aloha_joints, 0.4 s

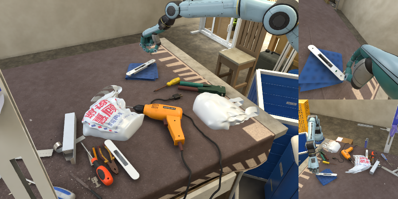R joints 106 39 9 54 7 43 -8, 40 -885 85, 4 1 -100, -18 -98 -2, 0, tips 20 47 127, 22 65 131, 8 52 79, -12 50 70, -26 49 64. Camera 1077 -539 627, -74 -25 -62, -32 95 0
[1.846, 0.676, 0.154, 0.950, 0.129, 0.742, -0.146, 0.00, 0.020, 0.047, 0.127, 0.022, 0.065, 0.131, 0.008, 0.052, 0.079, -0.012, 0.050, 0.070, -0.026, 0.049, 0.064]

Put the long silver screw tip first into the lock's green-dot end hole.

[1.850, 0.675, 0.154, 0.951, 0.143, 0.746, -0.153, 0.00, 0.020, 0.048, 0.127, 0.023, 0.062, 0.129, 0.008, 0.053, 0.080, -0.012, 0.049, 0.071, -0.025, 0.048, 0.064]
